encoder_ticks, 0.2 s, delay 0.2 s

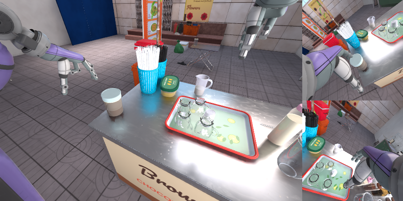R joints 144 16 -83 74 -104 92 -119, 607 -15 360, 0 0 -100, 100 -8 0, 79, tips 15 -1 124, 24 91 125, 6 94 125, -10 40 66. L joints 22 70 49 121 79 -99 15, 388 433 242, 0 0 -100, -100 0 0, 96, tips 15 12 123, 23 -106 124, 6 -106 125, -10 -40 67. Torso joints 382. Camera 177 41 454, 70 38 -61, 48 -88 0
3690,2227,1100,2889,865,3096,700,79,15,-1,124,24,91,125,6,94,125,-10,40,66,2293,2842,2609,3420,2945,923,2216,96,15,12,123,23,-106,124,6,-106,125,-10,-40,67,382

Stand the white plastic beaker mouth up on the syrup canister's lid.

3659,2157,1046,2802,813,3110,816,66,15,7,125,24,88,126,6,89,125,-10,40,65,2293,2842,2609,3419,2945,923,2216,96,15,12,123,23,-106,124,5,-106,125,-10,-40,66,382
